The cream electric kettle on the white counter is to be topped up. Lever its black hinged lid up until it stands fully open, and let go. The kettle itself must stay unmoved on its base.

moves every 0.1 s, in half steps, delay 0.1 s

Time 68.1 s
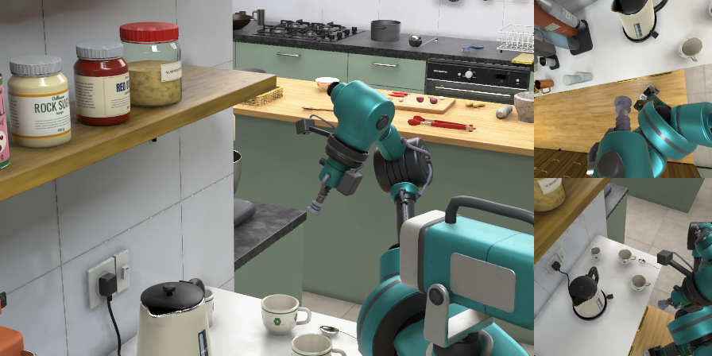C518 R522621587457590501544521587040e566618640

hold
R494502500
R477508503500500503500
R449518509503502506500e499500499
R418530517506502511500e501496496
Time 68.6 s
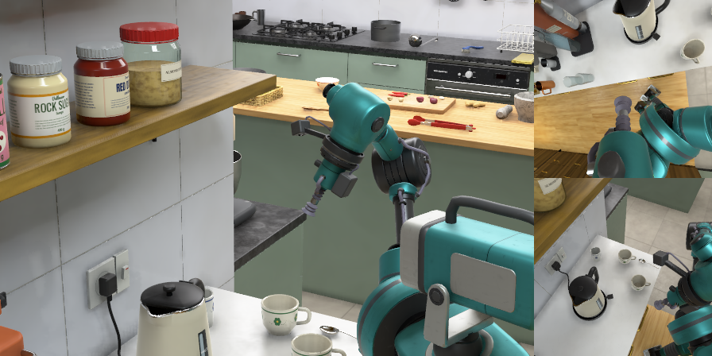C518 R516623588455589502544521587040e565618640

R397542530510500516500e497498500
R380558547514498517500e493500501
R374572564521496518500e494500500
R383582578528492517500e494502500
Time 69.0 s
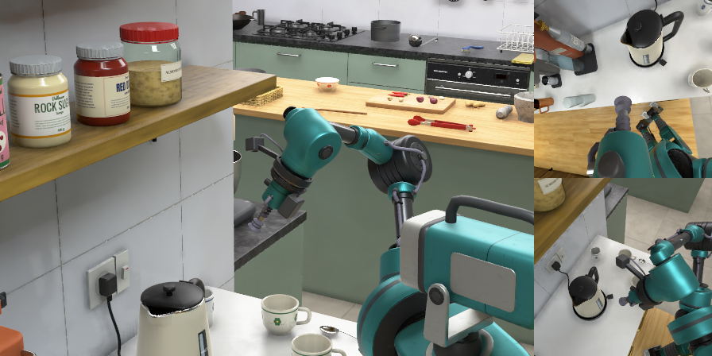C518 R491635598445583510541516590040e563618640

R400586587533486515500e496502501
R420588589535484513500e499502501
R442584584534482508500e499500501
R462574569530482504500e500502500
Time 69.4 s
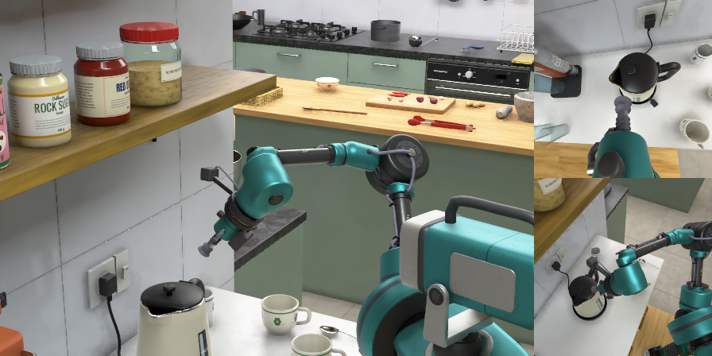C518 R473654616436574523530496595040e562618641

R478556551523484503500e500500500
R489538534516490501500
R496516518507496501500
R499506504
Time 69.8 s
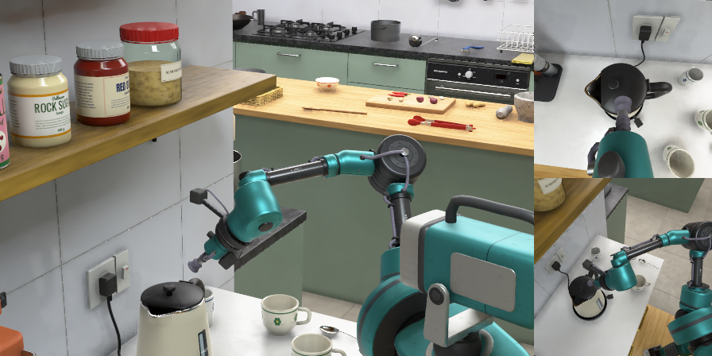C518 R469663624433570526522485596040e562619641

hold
hold
hold
R499500501497500492460e492510509
R494502503494498483500e479522518
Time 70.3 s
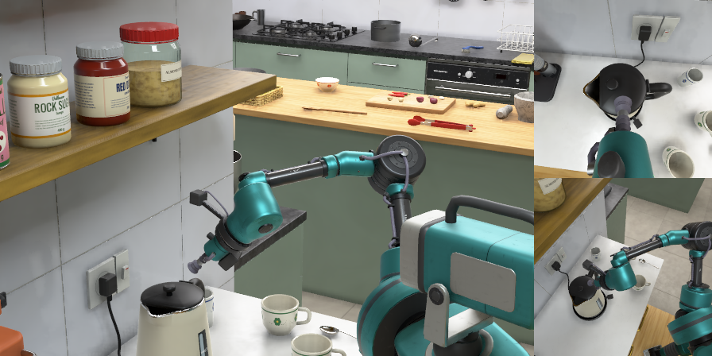C518 R469663624435572526522485596040e562620642

R489508503490498476500
R489512503487500470500
R492514503486500466500
R494516503486500466500
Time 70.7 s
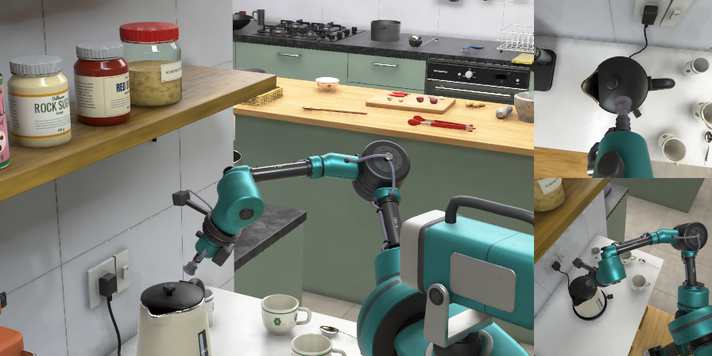C518 R467665625452586518518489598000e553623644

R494518500484500468500
R494520500486500466500
R496524501486500466500
R497526500486500469500
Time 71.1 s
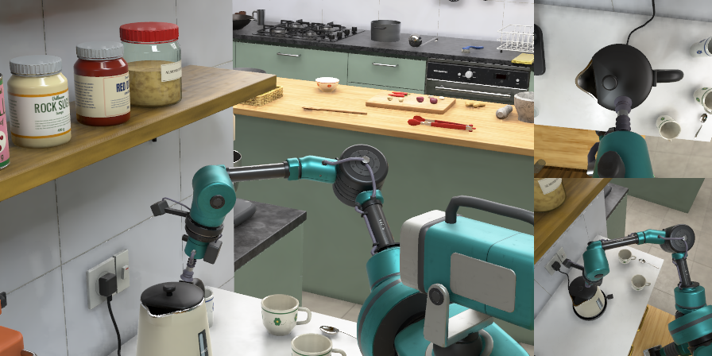C518 R466670625477597508516496599000e544625643

R497522500487500473500
R499518501490500479500
R499518501496500487500
R500518500
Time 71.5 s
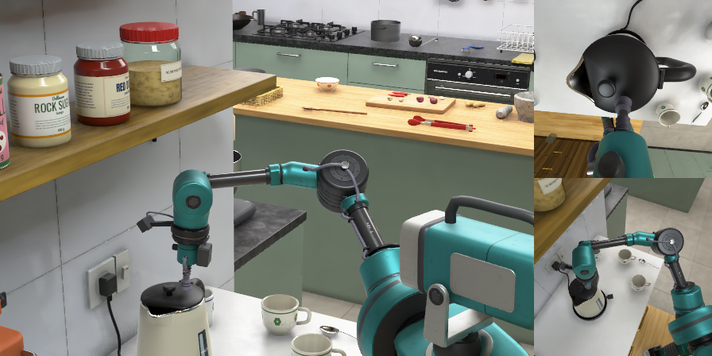C518 R466675625493600500516501599000e537627642

R500514500
R500510500
R499506499
R497506500
